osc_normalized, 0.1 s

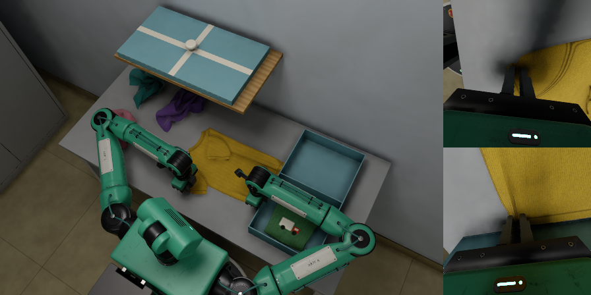R 419 -114 14, 0 0 -100, 100 1 0, 11. L 338 161 14, 0 1 -100, 100 1 0, 10. Base. Camera -96 -393 1452, 39 32 -86, 52 -85 -8

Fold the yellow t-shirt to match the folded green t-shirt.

[0.010, -0.003, 0.003, -0.001, 0.005, 0.000, 0.86, 0.009, 0.000, 0.003, -0.004, 0.001, 0.000, 0.88, 0.000, 0.000, 0.000]
